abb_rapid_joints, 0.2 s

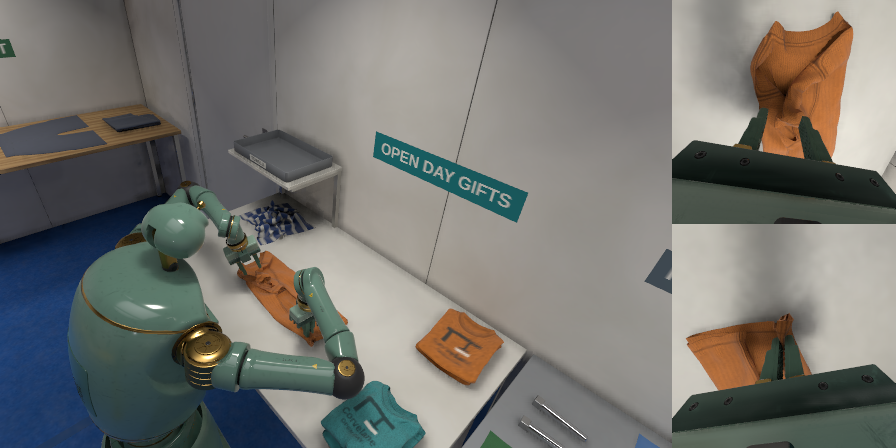R joints 102 49 -78 125 -131 121 123, 460 -191 39, 0 0 -100, -100 -1 0, 5. L joints 117 42 -87 136 119 -111 24, 451 133 80, 29 -3 -96, 92 -26 29, 44. Torso joints 152. Base. Camera -35 -826 997, 56 61 -56, 76 -65 5
T_ROB_R: MoveAbsJ [102.0,49.1,-78.5,124.8,-131.4,121.1,123.2], vmax, fine, tool0;
T_ROB_R: g_MoveTo 5.2;
T_ROB_L: MoveAbsJ [116.7,42.1,-86.7,135.9,119.4,-110.9,24.4], vmax, fine, tool0;
T_ROB_L: g_MoveTo 44.1;
Set_torso [151.8];
Set_base [0.0,0.0,0.0];

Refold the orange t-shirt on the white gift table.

T_ROB_R: MoveAbsJ [100.7,49.6,-78.7,126.0,-132.0,120.2,124.4], vmax, fine, tool0;
T_ROB_R: g_MoveTo 0.1;
Set_base [0.0,0.1,0.0];
